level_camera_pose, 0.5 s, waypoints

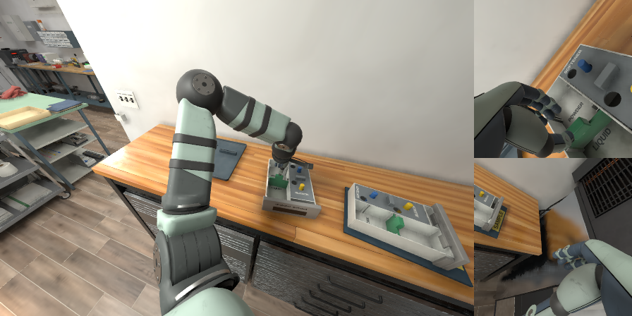R 482 127 -139, 0 100 0, 87 0 50, 81, tips 13 -10 103, 18 89 104, 3 90 105, -11 90 102. L 177 448 458, -1 100 -1, -32 -1 -95, 28, tips 13 -21 104, 18 -60 105, 4 -62 105, -11 -62 103. Base. Head 60 40. Camera 1584, 0 64 77, 100 0 0
R620532215500600500587500550081t500500500i500500500m500500500r500500500 L544612365499600499468499405028t500500500i500500500m500500500r500500500 B500500500 E500500

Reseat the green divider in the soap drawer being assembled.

R621532215 L544614364499600499468499405031t500503501i500499501m500501501
